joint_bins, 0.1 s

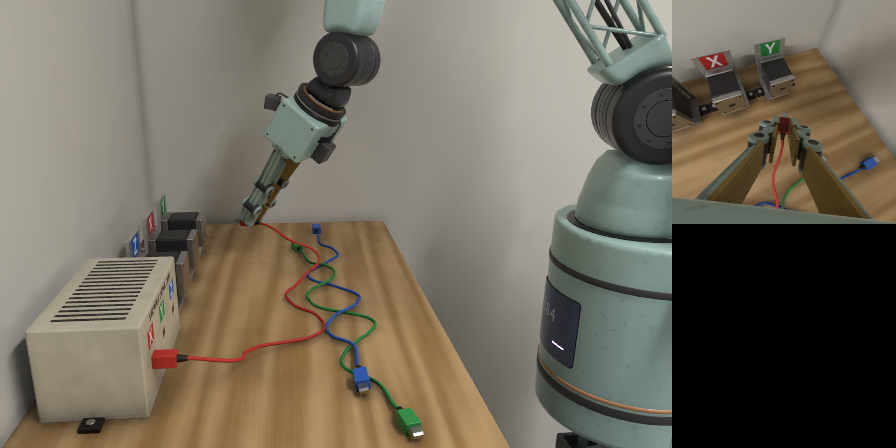R joints 14 31 143 22 -28 -6, 648 -211 99, 48 -30 -82, -51 -86 1, 17. Torso joints 155. Base. Camera 598 881 413, -9 -95 -30, -100 9 0

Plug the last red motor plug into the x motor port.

130 128 128 108 128 132 0 128 128 128 128
